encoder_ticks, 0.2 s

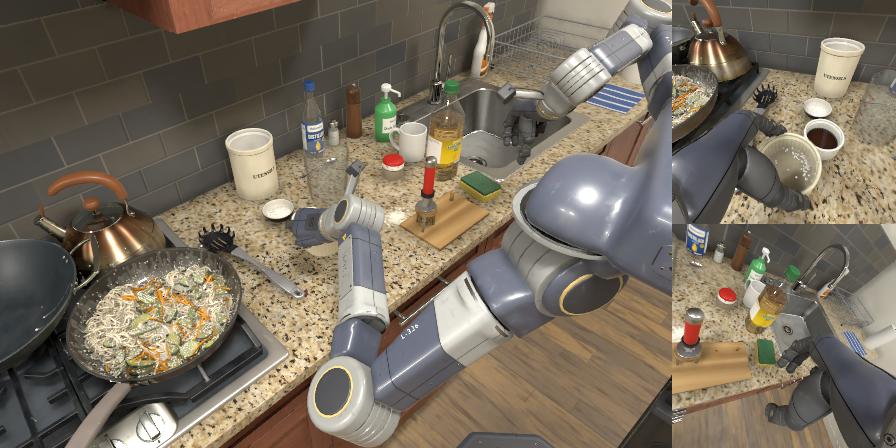R joints 43 101 -78 134 74 -115 125, 360 -190 249, 5 -1 -100, 77 -64 4, 49, tips 15 14 124, 24 79 125, 6 79 125, -10 41 66, -22 39 59. L joints 59 53 -89 103 21 -60 94, 571 172 114, 33 -49 -81, -83 -56 0, 83, tips 16 3 125, 23 -97 127, 6 -94 126, -10 -43 56, -22 -42 51. Torso joints 695. Base. Camera -38 622 759, 60 -48 -64, -66 -75 -4
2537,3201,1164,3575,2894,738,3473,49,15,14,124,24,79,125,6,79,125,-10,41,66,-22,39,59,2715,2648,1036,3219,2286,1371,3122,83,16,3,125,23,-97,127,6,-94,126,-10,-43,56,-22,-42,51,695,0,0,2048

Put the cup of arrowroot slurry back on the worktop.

2537,3202,1166,3575,2895,737,3474,49,14,15,124,24,80,125,6,79,125,-10,41,66,-21,39,59,2642,2599,1029,3196,2193,1346,3188,68,17,-28,125,22,-90,128,7,-79,125,-11,-42,56,-22,-42,51,695,0,0,2048
